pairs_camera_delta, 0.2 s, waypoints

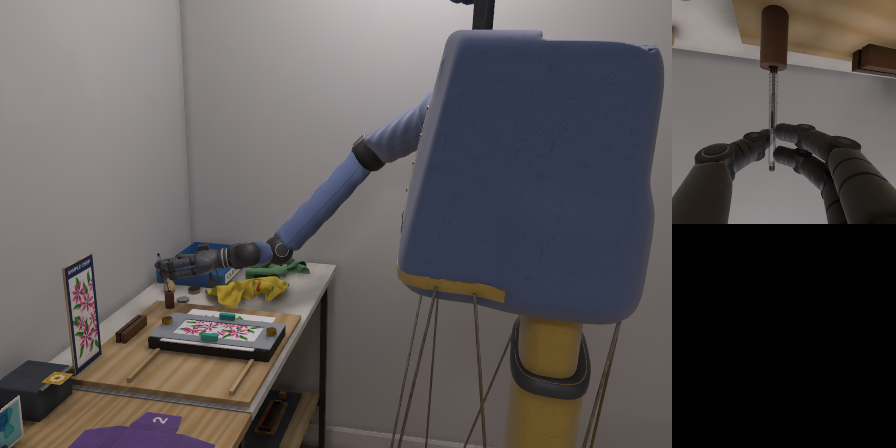R -522 129 1785, -99 14 0, 4 26 -97, 0, tips 0 -24 180, 15 -2 166, -15 -2 166. Base. Camera 778, 2 -96 -27

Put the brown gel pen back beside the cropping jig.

position x=+0 y=+4 z=+1 rotation rx=-1.1 ry=-0.1 rz=+0.3 thumb thumb_x=+0 thumb_y=+31 thumb_z=-13 index index_x=+0 index_y=-17 index_z=-11 middle middle_x=+0 middle_y=-17 middle_z=-12 | base forward=+0 left=+0 turn_left=+0.0
